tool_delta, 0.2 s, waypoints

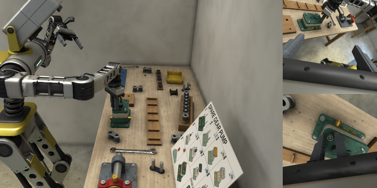R -121 719 1220, 0 100 0, -62 -1 78, 22. L -366 477 1458, 57 47 -67, -56 -37 -74, 110. Base. Camera 826, 1 47 88, 100 -2 0

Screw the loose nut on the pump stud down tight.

R500500501500500488478 L500500500 B500500500
